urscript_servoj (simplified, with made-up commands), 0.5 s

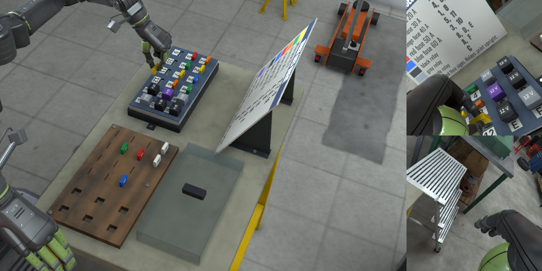R joints 114 36 -72 63 -104 94 -156, 597 -272 283, 0 0 -100, 100 0 0, 96, tips 15 -12 123, 21 106 124, 4 106 125, -13 107 122, -28 104 102. L joints 91 92 -68 112 83 -78 26, 413 452 103, -1 0 -100, -100 -10 1, 0, tips 15 -38 124, 16 -56 125, 7 -45 62, -10 -43 56, -22 -41 51. Torso joints 244. Camera 1019 -614 1138, -26 63 -73, 89 45 7
right: servoj([1.9885, 0.6296, -1.2572, 1.0916, -1.8157, 1.6418, -2.7180])
right: rq_move(0)
right: set_thumb([0.015, -0.012, 0.123])
right: set_index([0.021, 0.106, 0.124])
right: set_middle([0.004, 0.106, 0.125])
right: set_ring([-0.013, 0.107, 0.122])
right: set_little([-0.028, 0.104, 0.102])
left: servoj([1.5813, 1.6053, -1.1912, 1.9504, 1.4423, -1.3592, 0.4475])
left: rq_move(255)
left: set_thumb([0.015, -0.038, 0.124])
left: set_index([0.016, -0.056, 0.125])
left: set_middle([0.007, -0.045, 0.062])
left: set_ring([-0.010, -0.043, 0.056])
left: set_little([-0.022, -0.041, 0.051])
set_torso([0.244])

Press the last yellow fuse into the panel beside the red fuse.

left: servoj([1.5332, 1.6428, -1.1725, 1.5819, 1.5419, -1.2956, 0.0462])
left: rq_move(254)
left: set_thumb([0.016, -0.048, 0.120])
left: set_index([0.017, -0.046, 0.121])
left: set_little([-0.021, -0.041, 0.052])
